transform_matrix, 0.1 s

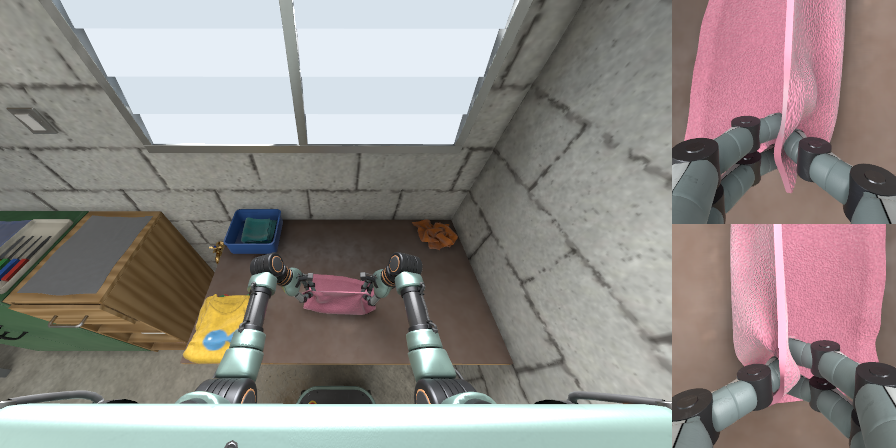R 448 -107 80, 1 37 -93, 100 -6 -1, 0, tips 0 -3 141, 12 6 145, -12 4 144. L 459 94 82, 6 -43 -90, -100 4 -9, 0, tips 0 6 146, 12 -5 147, -12 -5 147. Base. Head 0 50. Camera 130 0 858, 64 0 -77, 0 -100 0
right matrix: 0.054 0.998 0.015 0.448 0.927 -0.056 0.372 -0.107 0.372 -0.006 -0.928 0.080; gripper: 0.000; thumb: 0.000 -0.003 0.141; index: 0.012 0.006 0.145; middle: -0.012 0.004 0.144
left matrix: -0.072 -0.995 0.063 0.459 -0.902 0.038 -0.431 0.094 0.426 -0.088 -0.900 0.082; gripper: 0.000; thumb: 0.000 0.006 0.146; index: 0.012 -0.005 0.147; middle: -0.012 -0.005 0.147
base: 0.000 0.000 0.000
head: 0.001 0.874

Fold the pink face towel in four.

right matrix: 0.073 0.997 0.040 0.461 0.931 -0.082 0.355 -0.109 0.357 0.011 -0.934 0.070; thumb: 0.000 0.018 0.128; index: 0.012 -0.014 0.134; middle: -0.012 -0.013 0.134
left matrix: -0.091 -0.994 0.063 0.476 -0.907 0.057 -0.416 0.093 0.410 -0.095 -0.907 0.073; gripper: 0.001; thumb: 0.000 -0.027 0.123; index: 0.012 0.020 0.132; middle: -0.012 0.021 0.131
head: 0.001 0.872
